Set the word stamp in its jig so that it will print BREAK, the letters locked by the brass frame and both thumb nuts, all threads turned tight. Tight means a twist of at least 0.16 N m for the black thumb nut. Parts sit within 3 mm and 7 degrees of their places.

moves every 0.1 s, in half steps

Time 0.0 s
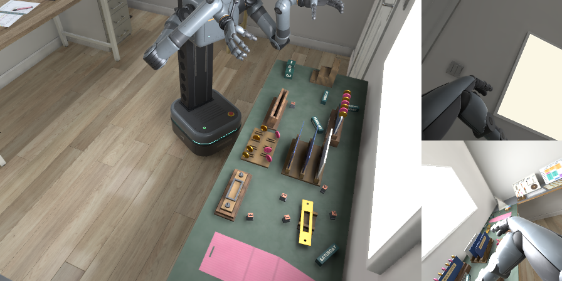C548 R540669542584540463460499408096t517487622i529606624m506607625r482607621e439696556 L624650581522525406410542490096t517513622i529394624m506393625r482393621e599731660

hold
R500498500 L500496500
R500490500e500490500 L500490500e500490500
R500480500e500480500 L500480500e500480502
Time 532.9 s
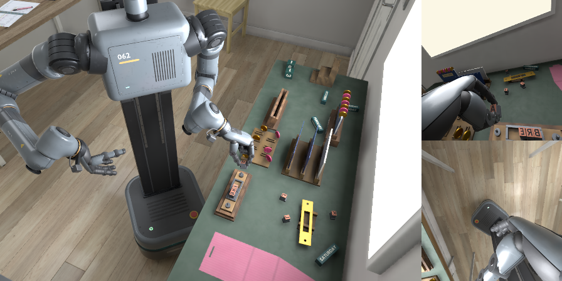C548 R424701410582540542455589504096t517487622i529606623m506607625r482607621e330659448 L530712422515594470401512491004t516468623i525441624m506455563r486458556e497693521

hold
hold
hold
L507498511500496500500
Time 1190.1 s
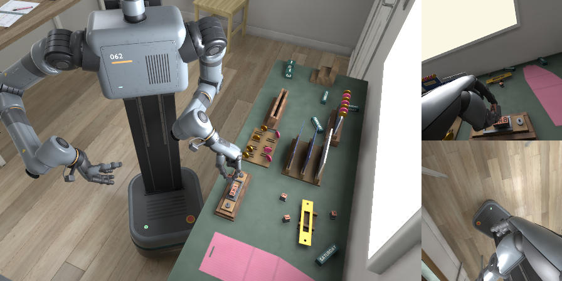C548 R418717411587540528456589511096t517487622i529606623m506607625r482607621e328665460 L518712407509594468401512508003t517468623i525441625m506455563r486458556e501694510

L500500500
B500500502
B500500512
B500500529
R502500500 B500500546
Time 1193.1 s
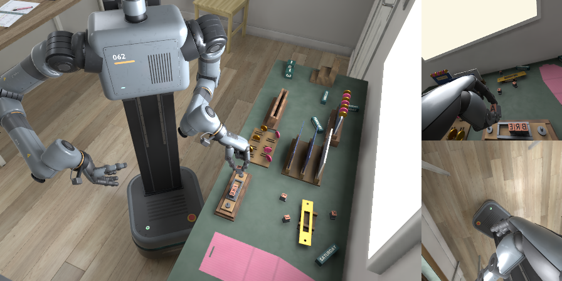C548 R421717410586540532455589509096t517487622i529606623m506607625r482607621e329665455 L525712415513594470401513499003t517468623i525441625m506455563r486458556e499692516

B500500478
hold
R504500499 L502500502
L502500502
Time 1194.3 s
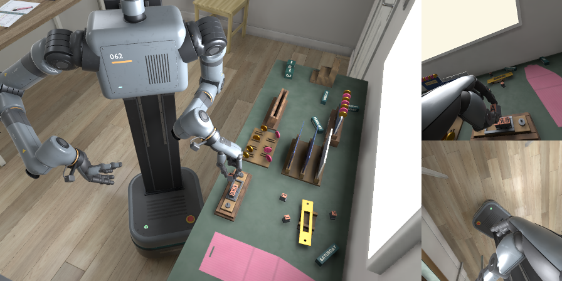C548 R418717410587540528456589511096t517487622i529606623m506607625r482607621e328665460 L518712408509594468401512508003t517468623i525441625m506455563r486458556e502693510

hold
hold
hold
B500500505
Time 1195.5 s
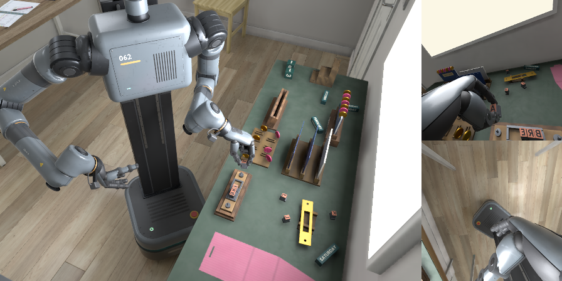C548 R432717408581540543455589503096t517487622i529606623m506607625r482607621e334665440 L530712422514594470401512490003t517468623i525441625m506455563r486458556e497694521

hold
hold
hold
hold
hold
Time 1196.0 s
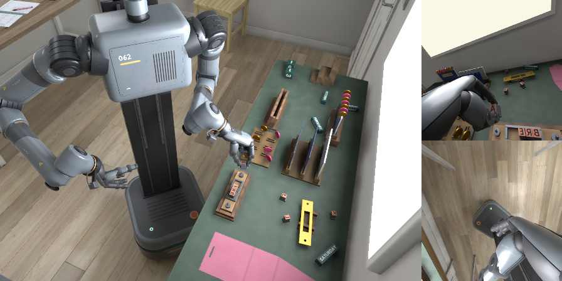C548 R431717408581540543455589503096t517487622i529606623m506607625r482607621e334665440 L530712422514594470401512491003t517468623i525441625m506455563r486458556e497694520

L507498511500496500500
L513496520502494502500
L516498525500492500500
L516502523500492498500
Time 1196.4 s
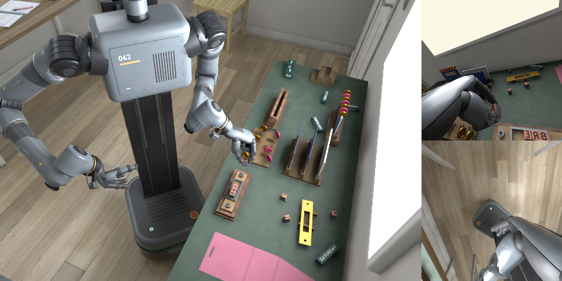C548 R431717408581540543455589503096t517487622i529606623m506607625r482607621e334665440 L532711425515594471402512487003t517468623i525441625m506455563r486458556e496693523

L509502514
hold
hold
hold
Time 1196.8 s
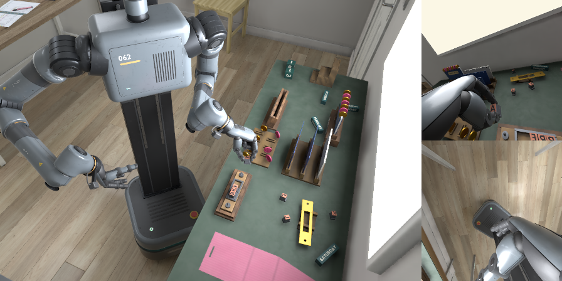C548 R431717408581540543455589503096t517487622i529606623m506607625r482607621e334665440 L534712427516594471402512485003t517468623i525441625m506455563r486458556e496692524

B500500495
B500500480
B500500461
R498500500 L498500498 B500500449
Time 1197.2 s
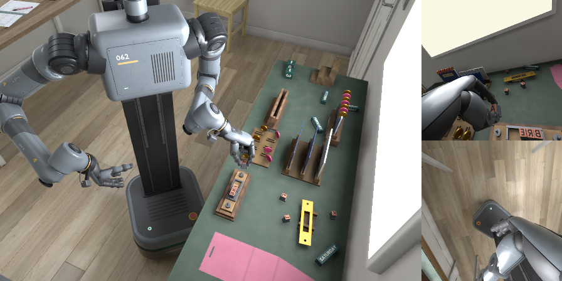C548 R426717409584540537455589507096t517487622i529606623m506607625r482607621e332665446 L529712420514594470401512493003t517468623i525441625m506455563r486458556e498692521

B500500449
R498500500 B500500460
B500500478
L502500502
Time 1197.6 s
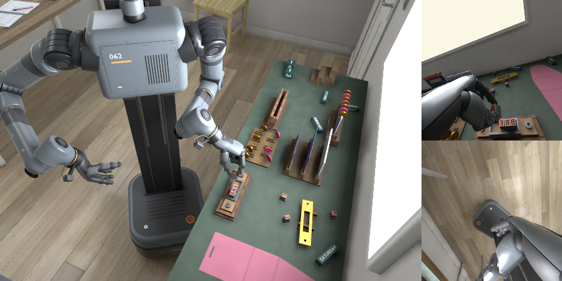C548 R417717411588540528456589511096t517487622i529606623m506607625r482607621e328665461 L521712411511594469401513503003t517468623i525441625m506455563r486458556e502692513

R504500499
L502500502
Lt503485495
hold
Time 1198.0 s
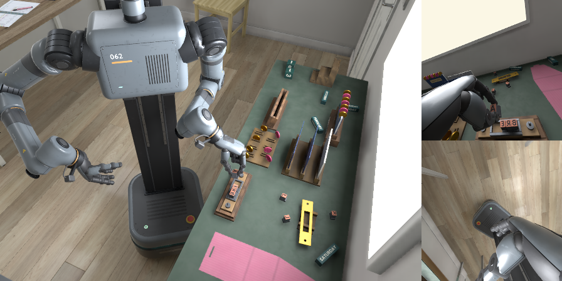C548 R418717410587540528456589511096t517487622i529606623m506607625r482607621e328665460 L522712412511594469401513503003t516468623i525441625m506455563r486458556e502692514

hold
L492498492500504500500
L484496483500506502500
L481500480500506502500
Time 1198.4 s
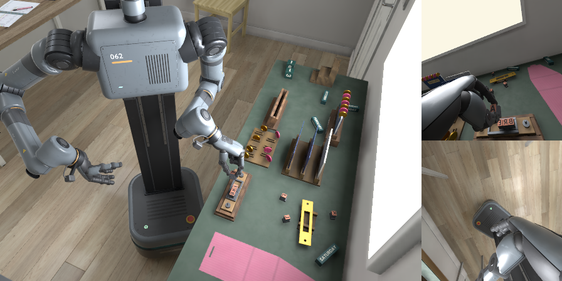C548 R418717410587540528456589511096t517487622i529606623m506607625r482607621e328665460 L520711410510595469401512505003t516468623i525441625m506455563r486458556e502693512

L481502480498506500500
L489502488
L497500497500502500500
hold
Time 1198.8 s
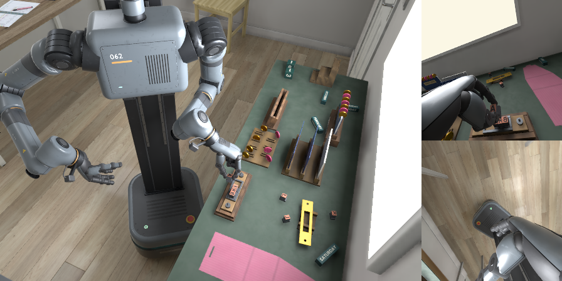C548 R418717410587540528456589511096t517487622i529606623m506607625r482607621e328665460 L518712408509594468401512508003t516468623i525441625m506455563r486458556e502694510

hold
B500500501
B500500511
B500500529
R502500500 B500500547
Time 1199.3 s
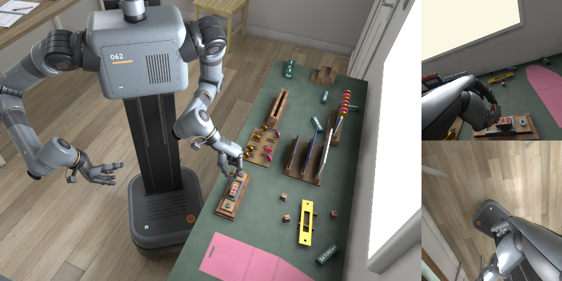C548 R420717410586540531456589510096t517487622i529606623m506607625r482607621e329665456 L520712410510594468401512504003t516468623i525441625m506455563r486458556e501694512

L504502501 B500500554
B500500548
B500500532
L498498500
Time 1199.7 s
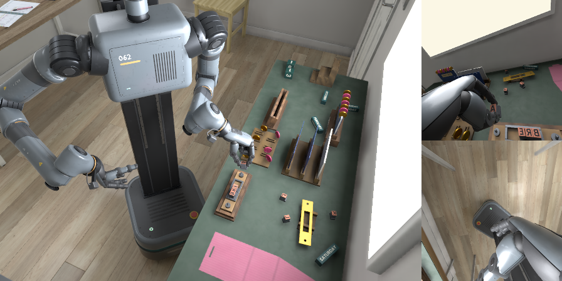C548 R432717408581540543454589503096t517487622i529606623m506607625r482607621e334666440 L531712423514594470401512490003t516468623i525441625m506455563r486458556e496694521

R496500501 L496498499
hold
hold
hold
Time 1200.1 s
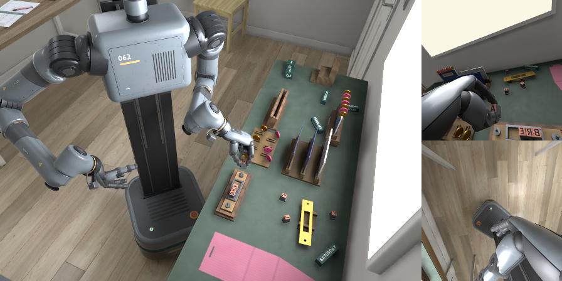C548 R431717408581540543455589503096t517487622i529606623m506607625r482607621e334665440 L530712422514594470401512491003t516468623i525441625m506455563r486458556e496694520

hold
hold
L500500502
L507498511500496500500
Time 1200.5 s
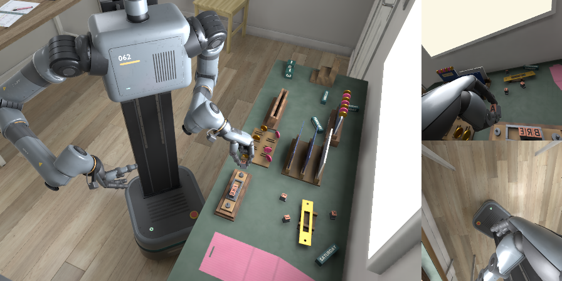C548 R431717408581540543455589503096t517487622i529606623m506607625r482607621e334665441 L530712422514594470401512490003t516468623i525441625m506455563r486458556e496694521

L513496520502494500500
L516500523502492500500
L516502523500492498500
L509502514
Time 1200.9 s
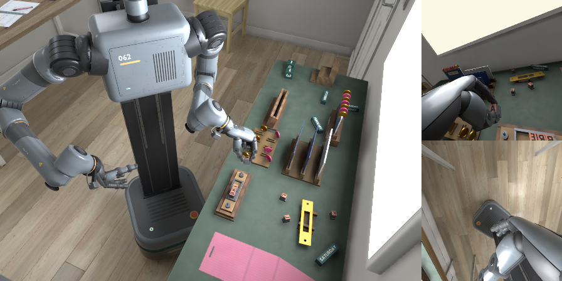C548 R431717408581540543455589503096t517487622i529606623m506607625r482607621e334665441 L534712427517594471402513485003t516468623i525441625m506455563r486458556e495692523

hold
L500500500
hold
B500500498
B500500488
B500500471
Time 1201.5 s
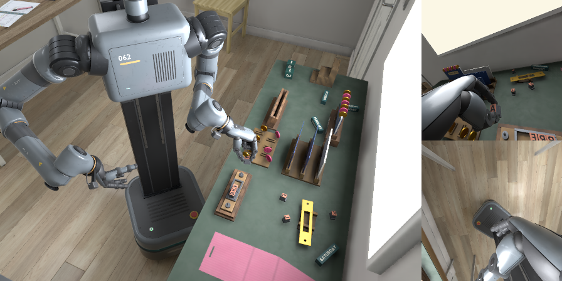C548 R430717408581540542455589504096t517487622i529606623m506607625r482607621e333665442 L533712427516594471402513486003t516468623i525441625m506455563r486458556e496692524

R498500500 L498500498 B500500454
B500500447
B500500453
B500500469
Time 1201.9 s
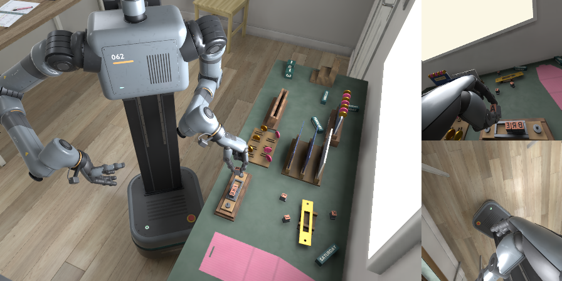C548 R419717410587540530456589510096t517487622i529606623m506607625r482607621e328665458 L523712414512594469401513500003t516468623i525441625m506455563r486458556e501692515

B500500488
R504500499 L504500501
hold
hold
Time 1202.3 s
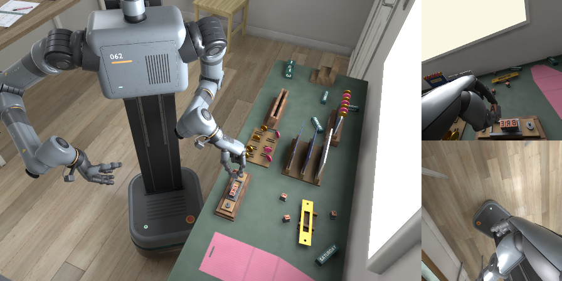C548 R418717410587540528456589511096t517487622i529606623m506607625r482607621e328665460 L522712412511594469401513502003t516468623i525441625m506455563r486458556e501692514

hold
hold
hold
L492498492500504502500
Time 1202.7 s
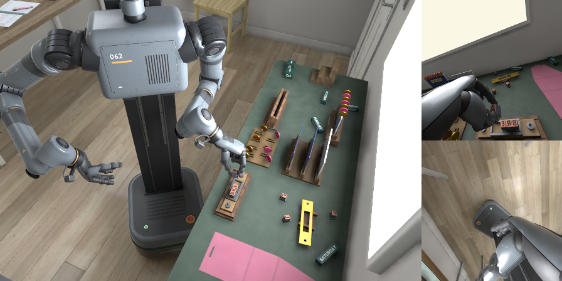C548 R418717410587540528456589511096t517487622i529606623m506607625r482607621e328665460 L522712412512594469401513502003t516468623i525441625m506455563r486458556e501692514

L484496483500506502500
L481500478500506500500
L481502480500508500500
L489502488
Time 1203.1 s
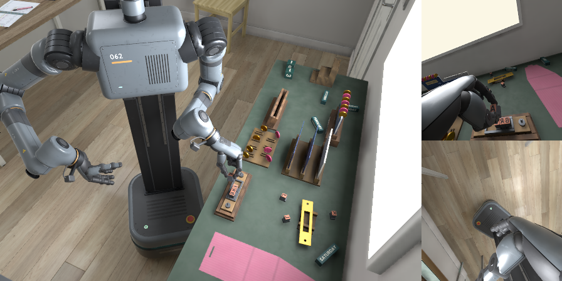C548 R418717410587540528456589511096t517487622i529606623m506607625r482607621e328665460 L518712408509594469401512507003t516468623i525441625m506455563r486458556e501694510

hold
hold
hold
B500500501
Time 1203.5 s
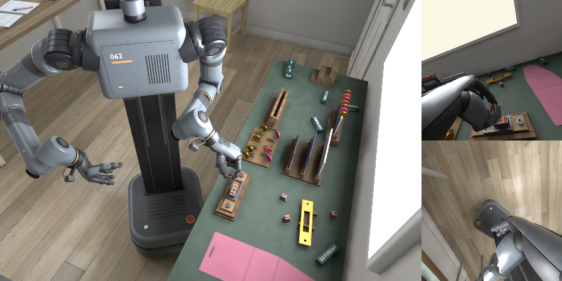C548 R418717410587540528456589511096t517487622i529606623m506607625r482607621e328665460 L518712408509594468401512508003t516468623i525441625m506455563r486458556e501694510

B500500511
B500500529
R502500500 B500500547
B500500554
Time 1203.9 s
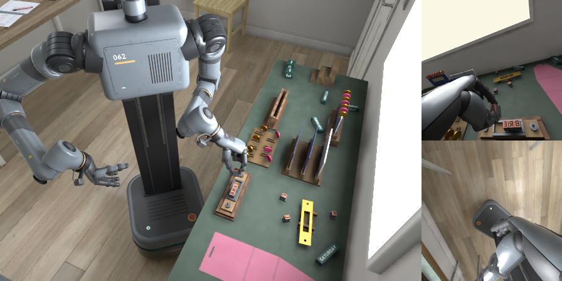C548 R425717409584540536455589507096t517487622i529606623m506607625r482607621e330666451 L525712415512594470401512498003t516468623i525441625m506455563r486458556e499694515

L502500502 B500500548
Lt505484495 B500500532
L498500500
R496500501 L498500498
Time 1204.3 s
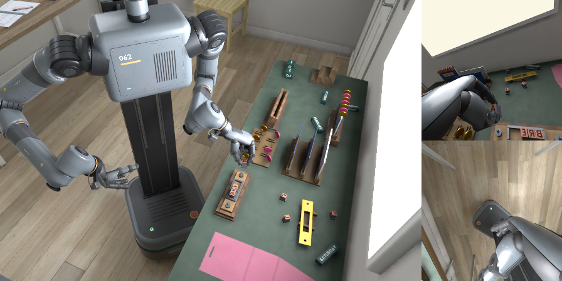C548 R432717408581540543454589503096t517487622i529606623m506607625r482607621e334666440 L531712423514594471401512490003t517468623i525441625m506455563r486458556e495694521

hold
hold
hold
hold
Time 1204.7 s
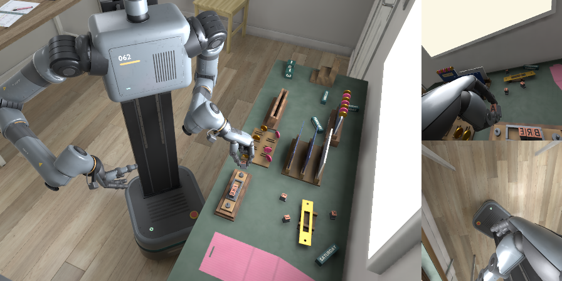C548 R431717408581540543455589503096t517487622i529606623m506607625r482607621e334665441 L530712422514594471401512491003t517468623i525441625m506455563r486458556e496694520

hold
L500500502
L507498511500496500500
L513496520500494500500
L516500523500494500500
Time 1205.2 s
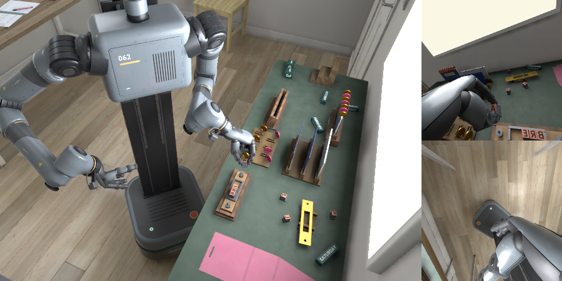C548 R431718408581540543455589503096t517487622i529606623m506607625r482607621e334665441 L532711424515594471401512488003t517468623i525441625m506455563r486458556e495693522

L516502523500492498500
L509502514
Lt503484495
L500500500
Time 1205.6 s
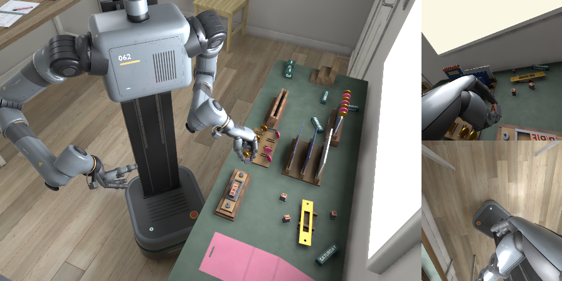C548 R431717408581540543455589503096t517487622i529606623m506607625r482607621e334665441 L534712427517594471402513485003t517468623i525441625m506455563r486458556e495692524

hold
B500500498
B500500488
B500500471
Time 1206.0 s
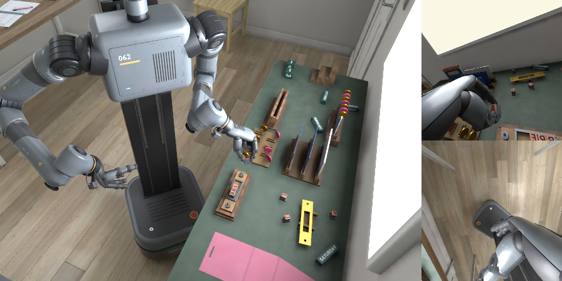C548 R430717408582540542455589504096t517487622i529606623m506607625r482607621e333665442 L533712427516594471402513486003t517468623i525441625m506455563r486458556e495692524

R498500500 L498500498 B500500454
B500500447
B500500453
B500500469
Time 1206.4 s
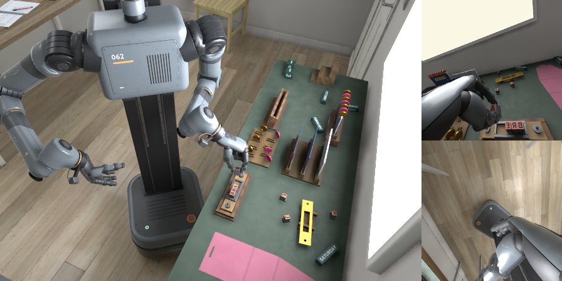C548 R419718410587540530456589510096t517487622i529606623m506607625r482607621e328665458 L523712414512594469401513500003t517468623i525441625m506455563r486458556e500692515

B500500488
R504500499 L504500501
hold
hold
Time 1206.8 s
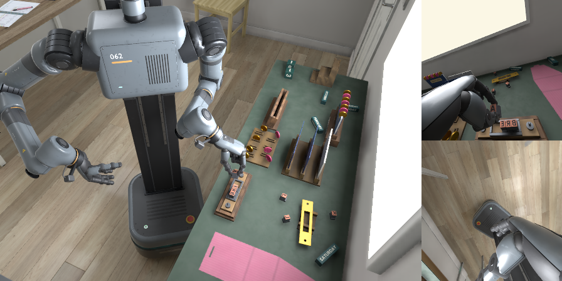C548 R418718411587540528456589511096t517487622i529606623m506607625r482607621e328665460 L522712412511594469401513502003t517468623i525441625m506455563r486458556e501692514

hold
hold
hold
L492498492500504502500
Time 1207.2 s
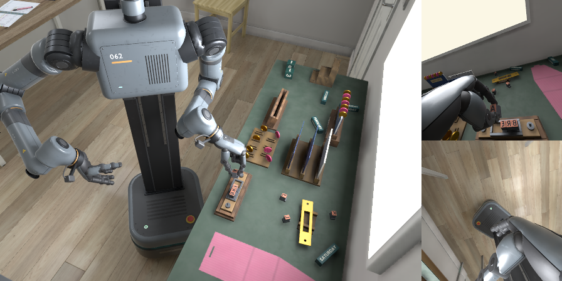C548 R418718410587540528456589511096t517487622i529606623m506607625r482607621e328665460 L522712412511594469401513502003t517468623i525441625m506455563r486458556e501692514

L484496483500506502500
L481500478500508500500
L481502480500508500500
L489502488
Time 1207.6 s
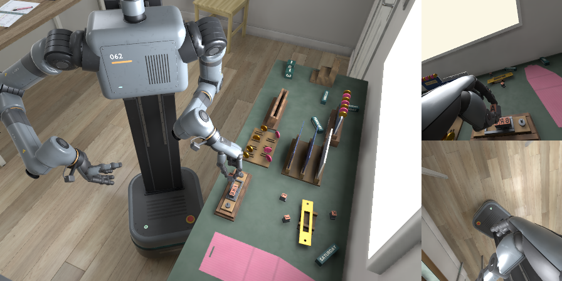C548 R418718410587540528456589511096t517487622i529606623m506607625r482607621e328665460 L518712408509594468401512508003t517468623i525441625m506455563r486458556e501693511

hold
L500500500
hold
B500500501
B500500511
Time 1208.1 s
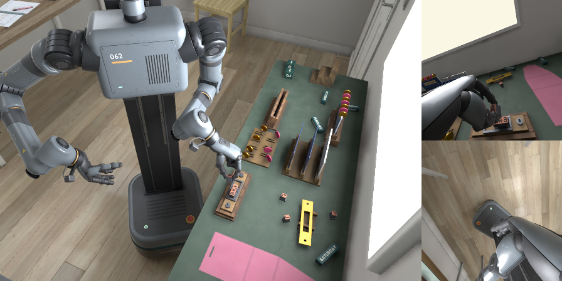C548 R418718410587540528456589511096t517487622i529606623m506607625r482607621e328665460 L518712407509594468401512508003t517468623i525441625m506455563r486458556e500694510

B500500529
R502500500 L502500502 B500500546
B500500553
B500500547
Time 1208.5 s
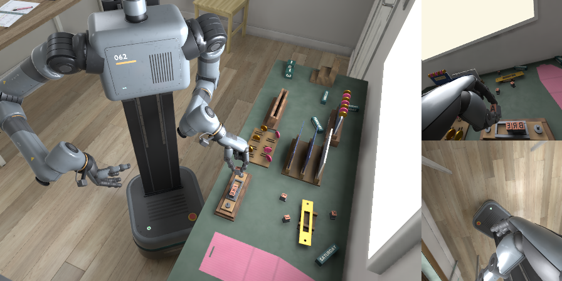C548 R427718408583540538455589506096t517487622i529606623m506607625r482607621e331666447 L527712417513594470401512496003t517468623i525441625m506455563r486458556e497694517

B500500531
B500500512
R496500501 L496500499
L498500498
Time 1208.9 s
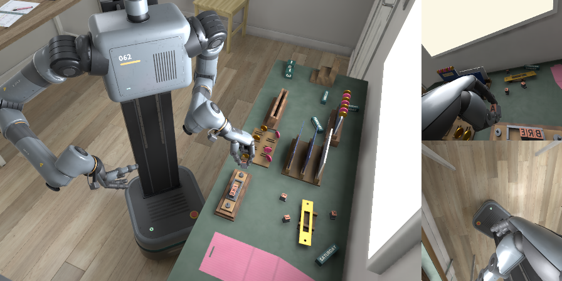C548 R431718408581540543455589503096t517487622i529606623m506607625r482607621e334666440 L530712422514594470401512490003t517468623i525441625m506455563r486458556e495694521

hold
hold
hold
hold
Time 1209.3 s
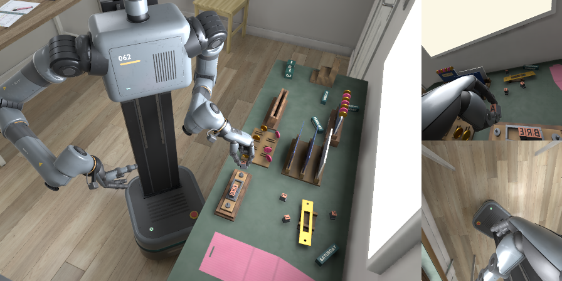C548 R431718408581540543455589503096t517487622i529606623m506607625r482607621e334665441 L530712422514594470401512491003t517468623i525441625m506455563r486458556e495694520

L500500502
L507498511500496500500
L513496520500494500500
L516500523500492500500
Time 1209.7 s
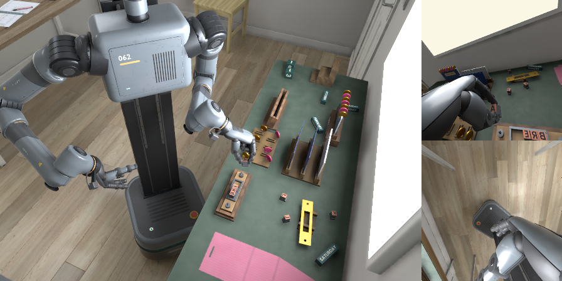C548 R431718408581540543455589503096t517487622i529606623m506607625r482607621e334665441 L532711425515594471401512488003t517468623i525441625m506455563r486458556e495693522

L514502524500492498500
L507502515
hold
L502500500
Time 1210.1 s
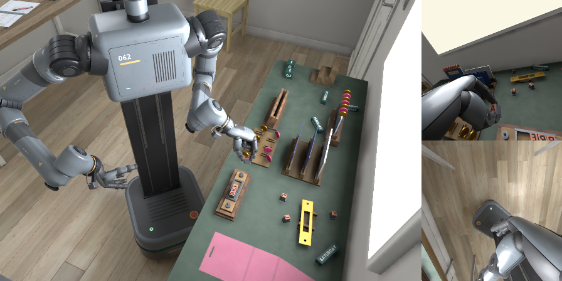C548 R431718408581540543455589503096t517487622i529606623m506607625r482607621e334665441 L533712427517594471402513485003t517468623i525441625m506455563r486458556e494692524

hold
B500500498
B500500488
B500500471
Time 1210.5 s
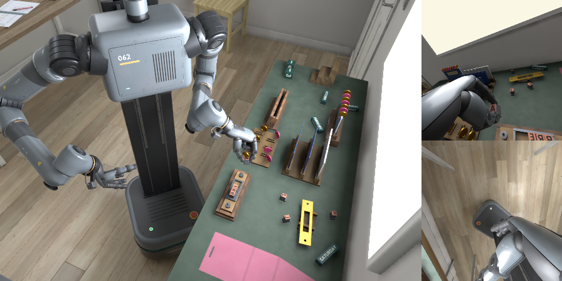C548 R429718408582540541455589504096t517487622i529606623m506607625r482607621e333665442 L533712425516594471402513487003t517468623i525441625m506455563r486458556e494692524

R498500500 L498500498 B500500454
B500500447
B500500452
B500500468
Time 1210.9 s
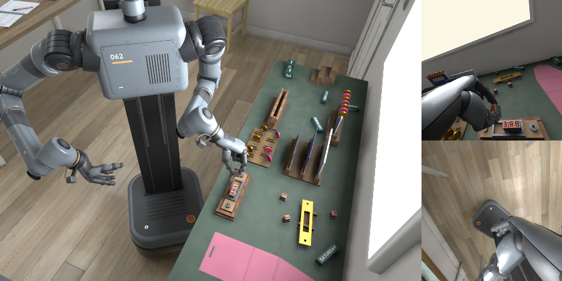C548 R418718410587540529456589511096t517487622i529606623m506607625r482607621e328665458 L522712412512594469401513501003t517468623i525441625m506455563r486458556e499692515

hold
R504500499 L504500501
hold
hold
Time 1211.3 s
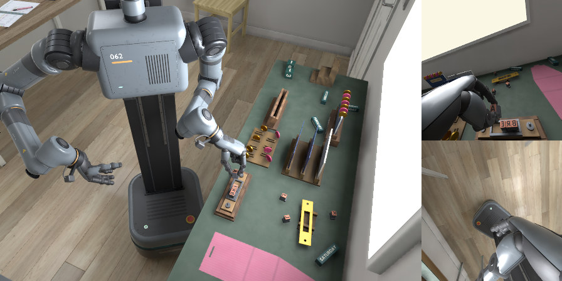C548 R418718410587540528456589511096t517487622i529606623m506607625r482607621e328665460 L522712412511594468401513502003t517468623i525441625m506455563r486458556e500692514

L498500500
hold
hold
L500500498
L492498492500504502500e508504490
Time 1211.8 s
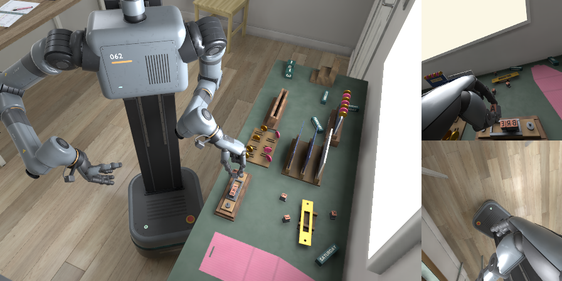C548 R418718410587540528456589511096t517487622i529606623m506607625r482607621e328665460 L522712412511594468401513502003t517468623i525441625m506455563r486458556e500692514

L484496483502506502500e516508480
L481498480502508500500e514510478
L483502479500508500500
L489502488498504500500
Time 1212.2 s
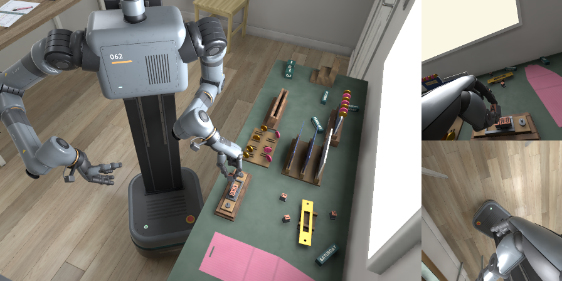C548 R418718410587540528456589511096t517487622i529606623m506607625r482607621e328666460 L518712408509595469401512507003t517468623i525441625m506455563r486458556e502694510

hold
hold
hold
B500500506
